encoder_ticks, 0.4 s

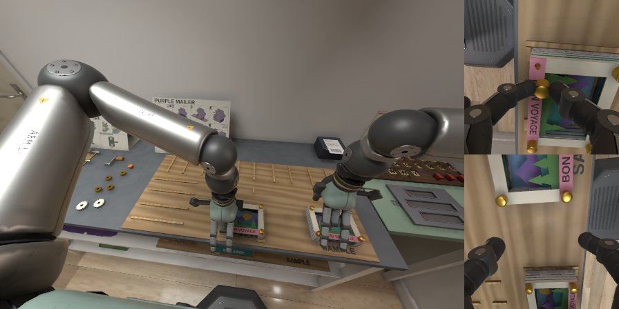R joints 127 51 -118 136 -75 15 -9, 396 -236 151, 3 0 -100, -100 0 -3, 69, tips 0 -44 145, 23 102 129, 0 42 146, -23 101 131. L joints 110 20 -107 131 -70 8 19, 353 56 91, -1 0 -100, 100 -1 -1, 10, tips 0 15 145, 23 -84 143, 0 -13 147, -23 -78 145. Torso joints 671. Base. Camera 136 7 603, 72 8 -68, 11 -99 0
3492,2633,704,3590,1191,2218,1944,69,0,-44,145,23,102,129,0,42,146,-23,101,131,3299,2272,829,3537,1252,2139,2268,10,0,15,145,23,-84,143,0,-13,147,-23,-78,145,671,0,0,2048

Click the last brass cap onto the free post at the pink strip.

3491,2632,704,3591,1191,2216,1947,70,0,-45,145,23,103,129,0,43,146,-23,103,128,3288,2260,827,3543,1254,2124,2285,0,0,7,142,23,-80,144,0,1,141,-23,-79,145,671,0,0,2048
